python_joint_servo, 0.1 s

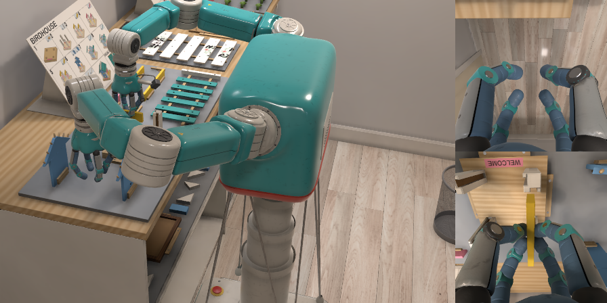R joints 101 23 -75 83 100 -89 37, 438 20 169, 0 0 -100, 73 69 0, 9, tips 0 -12 122, 11 0 122, 0 11 122, -12 0 122. L joints 100 93 -86 119 -70 87 -90, 379 366 214, 0 0 -100, -71 -70 0, 32, tips 0 23 123, 22 0 123, 0 -22 123, -23 0 123. Torso joints 390. Base. Camera -193 1414 1083, 19 -80 -57, -97 -26 4
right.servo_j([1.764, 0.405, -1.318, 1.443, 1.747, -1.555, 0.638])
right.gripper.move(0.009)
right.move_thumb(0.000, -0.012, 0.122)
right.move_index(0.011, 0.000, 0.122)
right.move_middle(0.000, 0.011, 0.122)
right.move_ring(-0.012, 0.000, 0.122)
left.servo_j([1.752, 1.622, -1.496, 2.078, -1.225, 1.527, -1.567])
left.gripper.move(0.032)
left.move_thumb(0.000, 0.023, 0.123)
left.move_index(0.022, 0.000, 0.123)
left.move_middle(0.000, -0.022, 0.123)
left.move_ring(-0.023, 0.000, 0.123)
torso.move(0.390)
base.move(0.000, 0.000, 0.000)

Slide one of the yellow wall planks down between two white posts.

right.servo_j([1.751, 0.387, -1.329, 1.440, 1.732, -1.539, 0.621])
right.gripper.move(0.000)
right.move_thumb(0.000, 0.000, 0.115)
right.move_index(-0.006, 0.000, 0.112)
right.move_middle(0.000, -0.007, 0.111)
right.move_ring(0.005, 0.000, 0.112)
left.servo_j([1.753, 1.623, -1.496, 2.078, -1.225, 1.526, -1.567])
left.move_thumb(0.000, 0.024, 0.124)
left.move_index(0.021, 0.000, 0.122)
left.move_middle(0.000, -0.023, 0.123)
left.move_ring(-0.024, 0.000, 0.124)
